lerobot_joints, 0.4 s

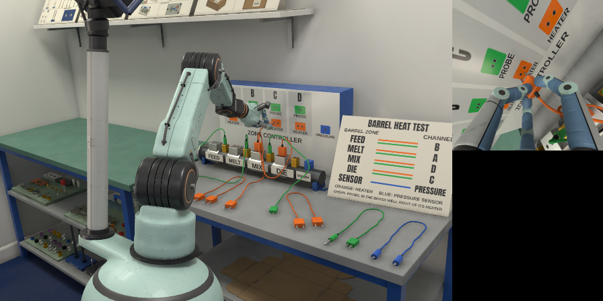R joints -29 39 76 84 -30 109, 724 272 1001, 88 -5 -48, -48 3 -88, 15, tips 0 1 144, 20 9 146, -21 11 146. Torso joints 215. Base. Camera -674 -780 1443, 70 64 -30, 66 -75 -7
{"j1.pos": -28.6, "j2.pos": 38.7, "j3.pos": 76.2, "j4.pos": 83.9, "j5.pos": -29.9, "j6.pos": 109.1, "grip.pos": 10, "thumb_x.pos": 0.0, "thumb_y.pos": 0.7, "thumb_z.pos": 143.7, "index_x.pos": 19.8, "index_y.pos": 9.3, "index_z.pos": 145.9, "middle_x.pos": -20.6, "middle_y.pos": 11.0, "middle_z.pos": 145.9, "t1.pos": 214.6, "forward.pos": 0.0, "left.pos": 0.0, "turn_left.pos": 0.0}

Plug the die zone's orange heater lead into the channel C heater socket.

{"j1.pos": -28.0, "j2.pos": 39.3, "j3.pos": 74.8, "j4.pos": 86.4, "j5.pos": -28.9, "j6.pos": 105.9, "grip.pos": 11, "thumb_x.pos": 0.0, "thumb_y.pos": 19.4, "thumb_z.pos": 129.9, "index_x.pos": -13.2, "index_y.pos": -6.7, "index_z.pos": 123.9, "middle_x.pos": 12.3, "middle_y.pos": -6.0, "middle_z.pos": 124.0, "t1.pos": 214.6, "forward.pos": 0.1, "left.pos": 0.0, "turn_left.pos": 0.0}
